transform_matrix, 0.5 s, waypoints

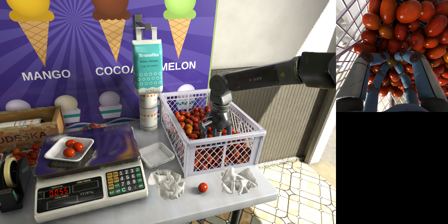R 582 -11 62, 0 0 -100, 93 -36 0, 21, tips 0 -18 146, 18 0 146, 0 19 146, -18 0 146. Camera -52 366 581, 85 -24 -47, -27 -96 1
matrix: 0.362 0.932 0.002 0.582 0.932 -0.361 -0.003 -0.011 -0.002 0.004 -1.000 0.062; gripper: 0.021; thumb: 0.000 -0.018 0.146; index: 0.018 0.000 0.146; middle: 0.000 0.019 0.146; ring: -0.018 0.000 0.146

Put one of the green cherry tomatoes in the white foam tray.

matrix: 0.335 0.942 0.025 0.582 0.942 -0.336 0.013 0.020 0.021 0.019 -1.000 0.143; gripper: 0.006; thumb: 0.000 -0.016 0.145; index: 0.015 0.000 0.144; middle: 0.000 0.014 0.144; ring: -0.014 0.000 0.144
